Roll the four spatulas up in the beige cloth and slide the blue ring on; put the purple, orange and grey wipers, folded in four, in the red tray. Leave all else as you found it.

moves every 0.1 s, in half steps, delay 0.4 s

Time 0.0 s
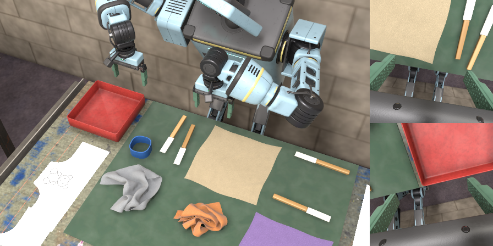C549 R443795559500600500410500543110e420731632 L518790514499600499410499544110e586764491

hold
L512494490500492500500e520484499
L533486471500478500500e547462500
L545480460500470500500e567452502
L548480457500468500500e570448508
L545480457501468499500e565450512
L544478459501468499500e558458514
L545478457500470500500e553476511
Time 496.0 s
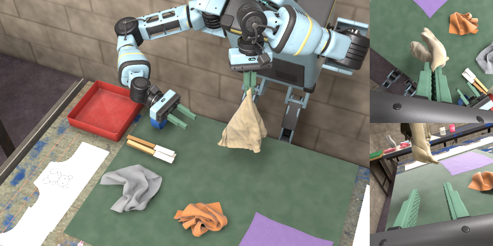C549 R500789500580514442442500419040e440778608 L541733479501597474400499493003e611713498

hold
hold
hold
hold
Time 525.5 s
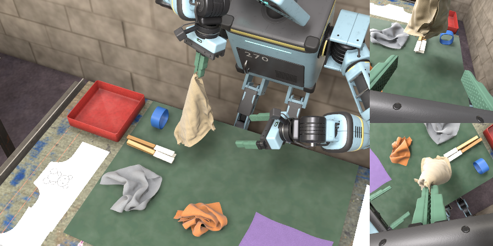C549 R506726490482597482430500572002e488707563 L538768474419544539544500590095e647778479

L477492501506498514500
L492498500
hold
hold
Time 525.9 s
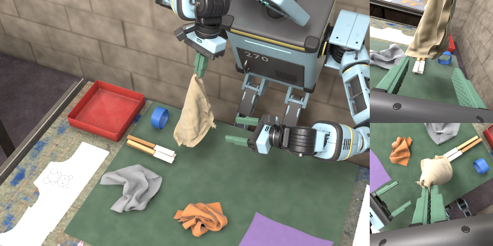C549 R506726490482597482430500572002e488707563 L529766473413524543544500590069e641785480

hold
hold
hold
hold
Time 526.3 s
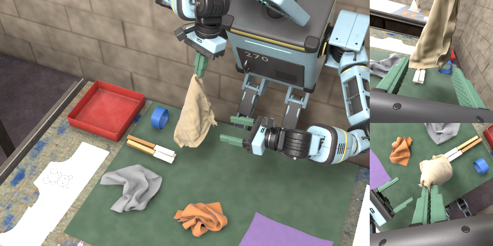C549 R506726490482597482430500572002e488707563 L526765473411518543543500590069e638787481

hold
hold
hold
hold
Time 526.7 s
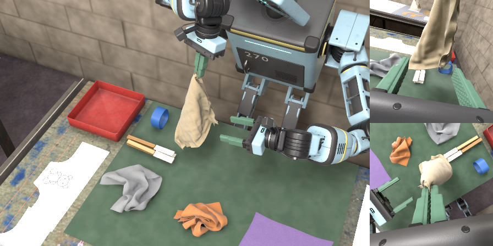C549 R506726490482597482430500572002e488707563 L526765473411518543543500590069e638787481

hold
hold
hold
hold
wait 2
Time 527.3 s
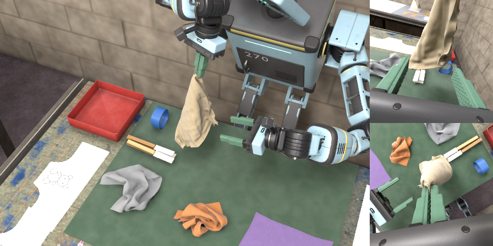C549 R506726490482597482430500572002e488707563 L526765473411518543543500590069e638787481

hold
hold
hold
hold
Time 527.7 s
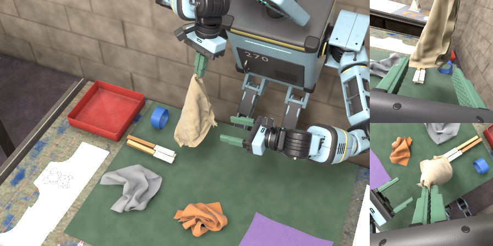C549 R506726490482597482430500572002e488707563 L526765473411518543543500590069e638787481

hold
hold
hold
hold
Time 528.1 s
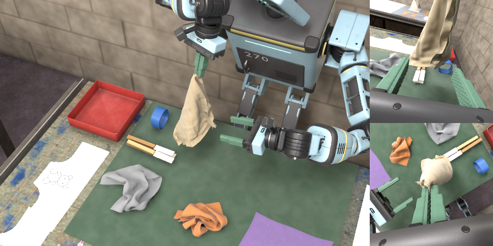C549 R506726490482597482430500572002e488707563 L526765473411518543543500590069e638787481

hold
hold
hold
hold
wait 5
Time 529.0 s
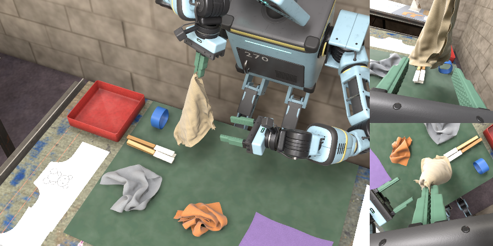C549 R506726490482597482430500572002e488707563 L526765473411518543543500590069e638787481

hold
hold
hold
hold
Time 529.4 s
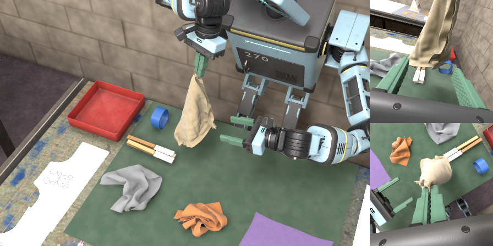C549 R506726490482597482430500572002e488707563 L526765473411518543543500590069e638787481

hold
hold
hold
hold
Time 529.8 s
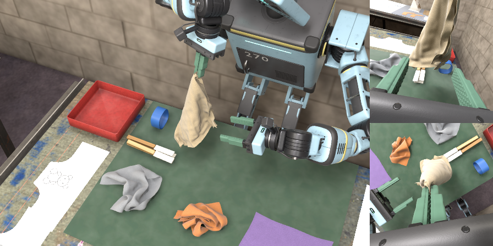C549 R506726490482597482430500572002e488707563 L526765473411518543543500590069e638787481

hold
hold
hold
hold
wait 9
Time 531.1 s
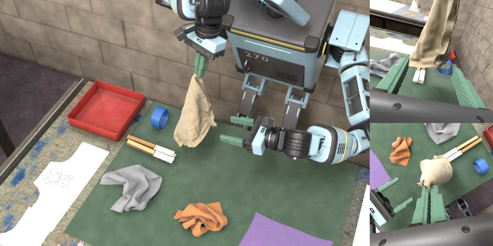C549 R506726490482597482430500572002e488707563 L526765473411518543543500590069e638787481

hold
hold
hold
hold
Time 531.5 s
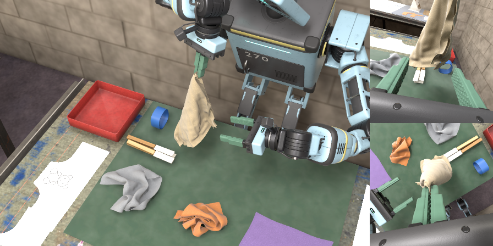C549 R506726490482597482430500572002e488707563 L526765473411518543543500590069e638787481

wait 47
L494500503501512501492
L489502503503522503483
L486502503500524503500
L487500505500524503491
L487500505501526501500
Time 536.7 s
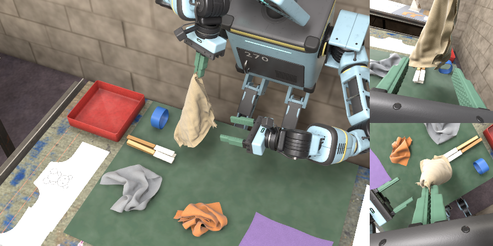C549 R506726490482597482430500572002e488707563 L526765473411518543543500590069e638787481

L487502505501526501491
L486502503501524501500
L489502503501522501500
L494500503501514501500
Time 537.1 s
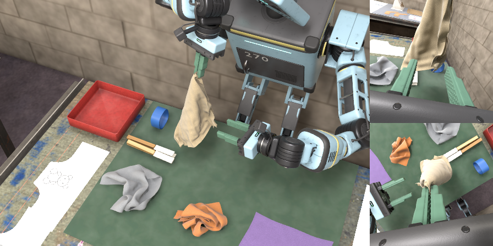C549 R506726490482597482430500572002e488707563 L523765474420516558558500581043e628787481

hold
L500500500
hold
L497500500499500499494
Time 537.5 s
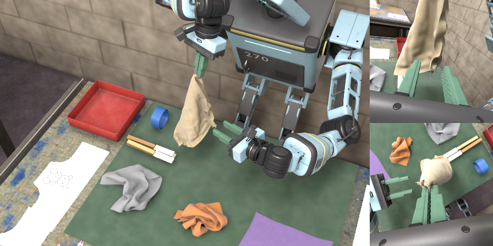C549 R506726490482597482430500572002e488707563 L521766475432514572573500568034e615782482

L492502506
L488504513500500500492e501500501
L486506517
L486504517
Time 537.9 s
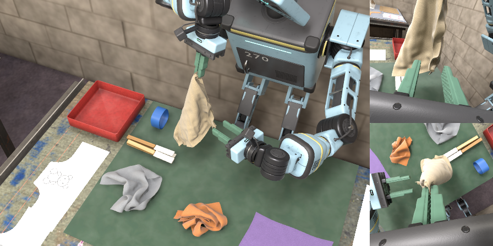C549 R507726490482597482430500571002e488707563 L520766476434513574574500567034e614782482

L484504518
L484504518
L489502512
hold
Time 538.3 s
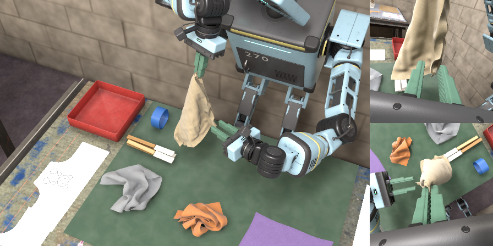C549 R506726490482597482430500572002e488707563 L518766478434514574574500567022e614782482

hold
L500500500500500500492
hold
hold
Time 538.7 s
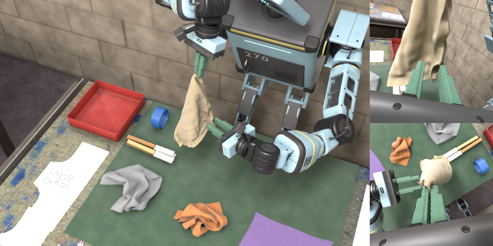C549 R506726490482597482430500572002e488707563 L515767481434514574574500567022e612783483

hold
L500500500500500500494
hold
hold
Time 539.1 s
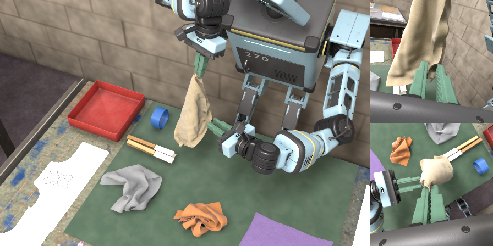C549 R506726490482597482430500572002e488707563 L515767481434514574574500567014e612783483

hold
L500500500500500500495
hold
hold
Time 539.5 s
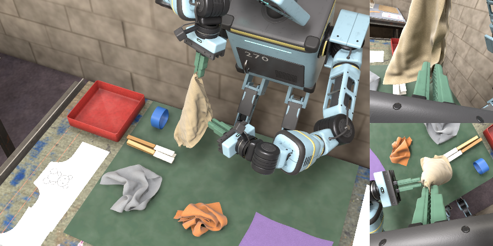C549 R506726490482597482430500572002e488707563 L515767481434514573574500567006e612783483

hold
hold
hold
hold
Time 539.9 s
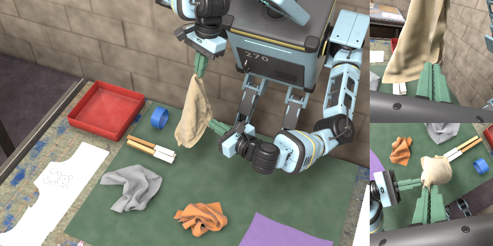C549 R506726490482597482430500572002e488707563 L515767481434514574574500567001e612783483

hold
hold
hold
hold
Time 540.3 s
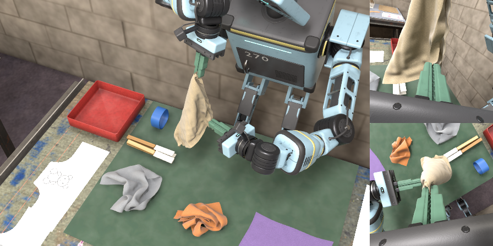C549 R506726490482597482430500572002e488707563 L515767481434514574574500567001e612783483

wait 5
R496504504500486500500 L506498497494496495500
R490508507499470501500e471502519 L513494495488492486500
R486508509497466500500 L514490494485490484500
R489508509497466500500 L513490495484492485500
R490510507497466500500 L514494494485492484500
R489508506499466501500 L512492493485492484500
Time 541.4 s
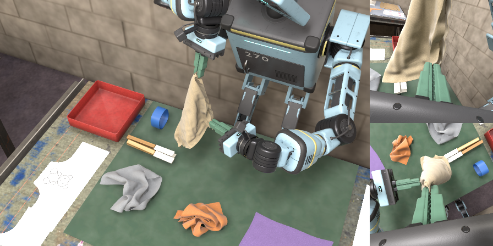C549 R506726490483597480425500566002e486707563 L516767481433518572573499569001e613782483

R488508507500466500500 L514490491485490484500
R489508509499466499500 L514492494485490484500
R489510509497466500500 L515492492484492485500e518462492
R489510509499466501500 L514492494485492484500
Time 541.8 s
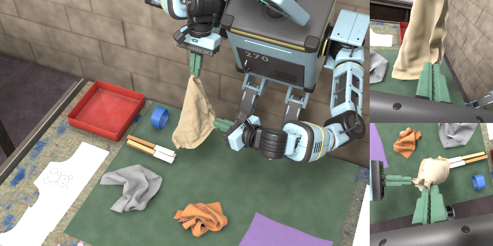C549 R503728492489596475410501544002e479709567 L519765480431535564568499574001e618777480

R486512509499466501500e474514516 L514488497487492485500
R486516509497466500500e472516518 L513486501490492485500
R485518510497468500500e471520517 L513486501490492485500
R485518510499468499500 L513484501490494485500
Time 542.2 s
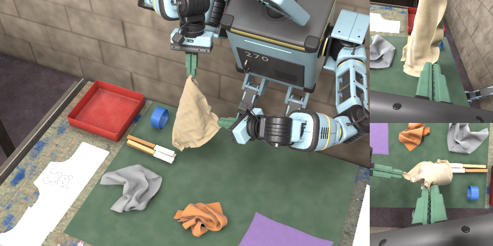C549 R501730494495596472402501519002e472713570 L522763478432550554563500578001e622769478

R485516510499466499500 L514484500490494485500
R485518510499466499500 L514484500490494485500
R485518510497466500500 L513484501490492485500
R485520510497468500500 L513484501490492485500
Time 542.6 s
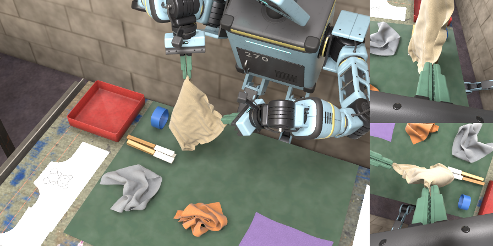C549 R498734496502595470400500493002e466716573 L525760478436562545558500582001e624762478

R485518510499468499500 L513484501490492485500
R486518509499466499500e483518509 L513486501490494485500
R488518507497468500500 L509490503491496483500
R489518506500470500500 L504492501492496485500
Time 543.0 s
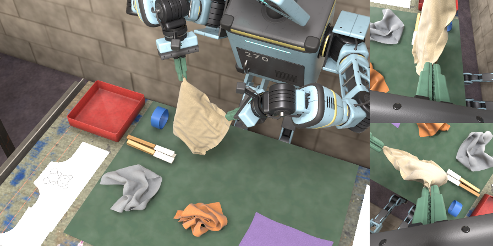C549 R494738498511595470406500467002e460722576 L528756478442572537553500585001e625755478

R490516505500468500500 L503494503491496486500
R492518503499468499500 L502496504491496486500
R490518505499470499500 L502496504494496486500
R489518506500470500500 L502496504494496486500
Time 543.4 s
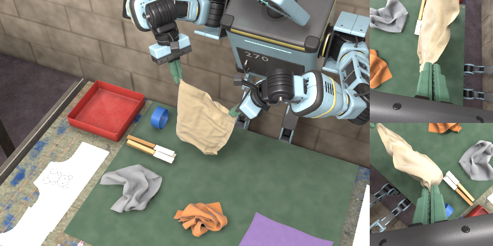C549 R491742500518595473417500445002e456727578 L530753479449581529549500587001e624748479

R490518505500468500500 L502494504492496485500
R490518505499468499500e496510499 L503496503492496485500
R489518506499468499500 L502496504491496486500
R490516505500472500500 L502496504493496488500e485474510
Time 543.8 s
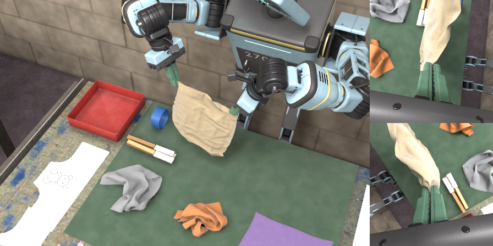C549 R489745501524594477430501428002e454731577 L530752480457587523547500588001e620743481

R494510503500482500500 L501496501496498493500
hold
L501500499500500500500
hold
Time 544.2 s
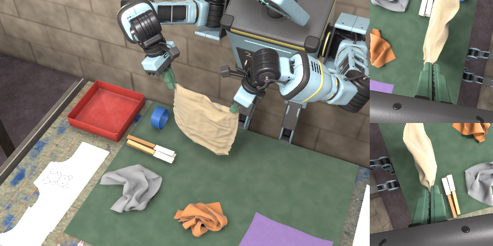C549 R487750502530594484452501412002e453734577 L531751481467593516544500590001e617738483

hold
hold
hold
hold
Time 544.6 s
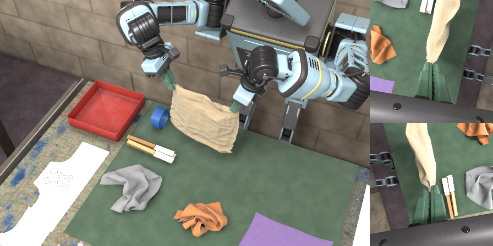C549 R486751502531594486457501410002e453735577 L531751481469594515543500590001e616736484

hold
hold
hold
hold
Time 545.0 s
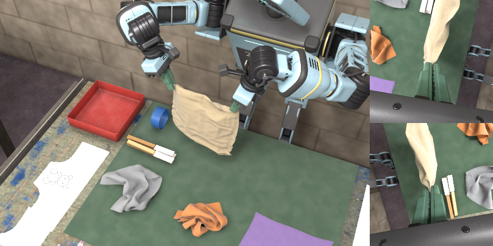C549 R486751502531594486457501410002e453735577 L531751481469594515543500590001e616736484

hold
hold
hold
hold
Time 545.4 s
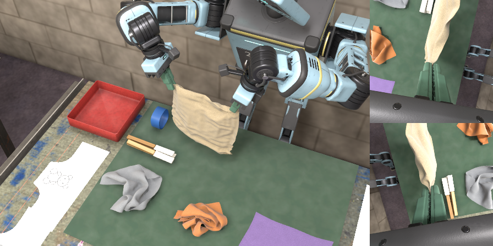C549 R486751502531594486457501410002e453735577 L531751481469594515543500590001e616736484

hold
hold
hold
hold
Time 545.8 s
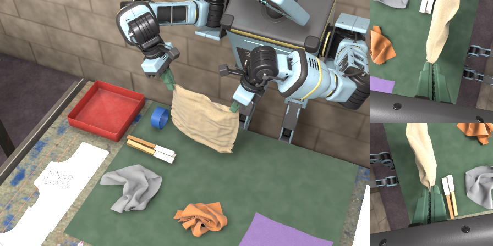C549 R486751502531594486457501410002e453735577 L531751481469594515543500590001e616736484

hold
hold
hold
hold
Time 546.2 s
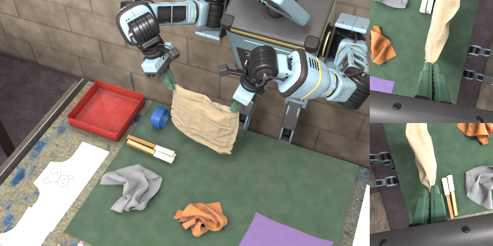C549 R486751502531594486457501410002e453735577 L531751481469594515543500590001e616736484

hold
R514502508503500503500 L517502508503500500500
R532506516507500507500 L534504516507500501500
R542508520510498507500 L542506520509500503500
R540506518510498504500 L542506520509500503500
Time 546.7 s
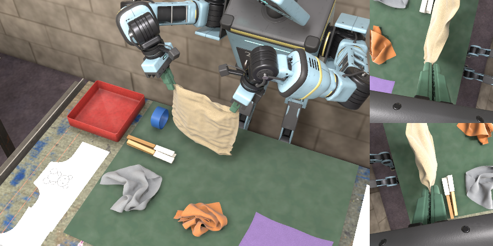C549 R486751502531594486457501410002e453735577 L531751481469594515543500590001e616736484

R536506520509500505500 L540506518509500503500
R536506520509500505500 L537504519509500503500
R539506520510498504500 L540506518509500503500
R539506520510498504500 L542504520507500501500e545512496
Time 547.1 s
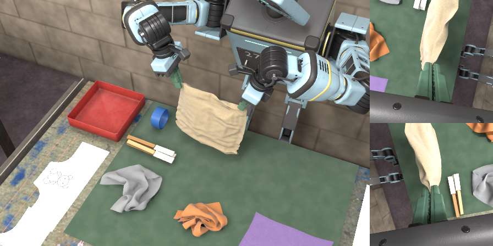C549 R493752506527596491457504410002e454735576 L538752484468593519543497590001e622738482

R538508521509500503500 L542506520507500498500e542504499
R536508523507500498500 L542506520508500497500e537508499
R536506523507500496500e503494500 L542508520508500497500
R539506523507500496500 L542508520507500496500
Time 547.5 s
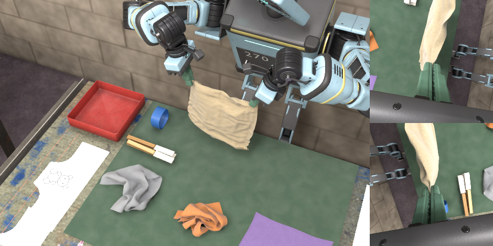C549 R501754510523597498457508410002e455733574 L547753488465591524543493590001e632742479

R540506521508500497500 L543506521507500496500
R536508520508500497500 L540506518507500496500
R520504513 L524504509
L507502504
